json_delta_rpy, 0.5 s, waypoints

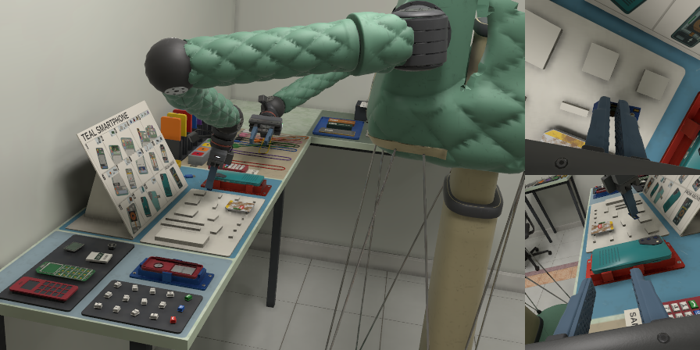R 545 -303 119, 0 94 -33, 100 1 0, 40. L 616 16 61, 22 5 -98, 22 -98 0, 8. Base. Camera 93 1714 723, 20 -92 -33, -97 -23 7

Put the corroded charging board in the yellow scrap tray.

{"right": {"position": {"x": 0.0, "y": 0.1, "z": -0.2}}, "left": {"position": {"x": 81.7, "y": -120.9, "z": 8.5}, "rotation": {"roll": 0.3, "pitch": -0.2, "yaw": 33.4}, "grip": 0.04}}
